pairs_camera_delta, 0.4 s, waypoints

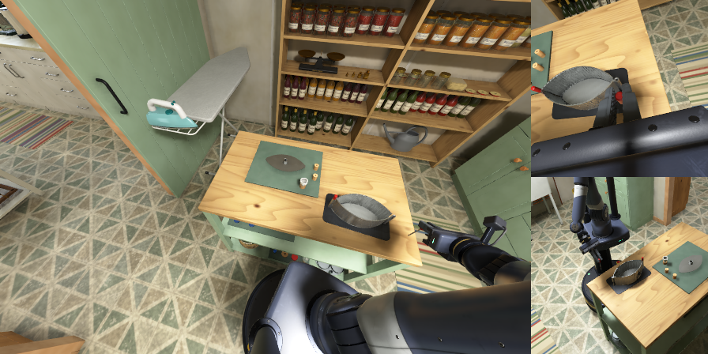R 499 151 547, 15 -19 97, 98 16 -12, 11. Base. Camera 1524, 0 -59 -81

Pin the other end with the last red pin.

position x=+1 y=-57 z=+55 rotation rx=+0.1 ry=+0.0 rz=+0.1 grip=-11 | base forward=+0 left=+0 turn_left=+0.0
